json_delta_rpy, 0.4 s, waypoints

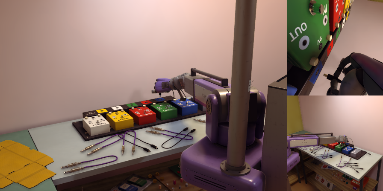R 728 -462 106, 64 -61 -46, 69 72 0, 0, tips 19 37 104, 20 57 104, 7 32 70, -8 28 64, -17 31 56. Base. Camera -486 1102 797, 61 -72 -34, -77 -64 -2

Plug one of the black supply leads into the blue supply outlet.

{"arm": {"position": {"x": 1.3, "y": -2.0, "z": -8.5}, "rotation": {"roll": 0.7, "pitch": 0.4, "yaw": 0.0}, "thumb": {"thumb_x": 0.8, "thumb_y": 8.9, "thumb_z": -5.7}, "index": {"index_x": -0.1, "index_y": -7.3, "index_z": -4.8}, "middle": {"middle_x": 0.0, "middle_y": -0.1, "middle_z": 0.6}, "ring": {"ring_x": -0.2, "ring_y": 0.0, "ring_z": -1.5}, "little": {"little_x": 0.7, "little_y": 0.1, "little_z": 0.7}}, "base": {"forward": -0.2, "left": 0.1, "turn_left": 0.0}}
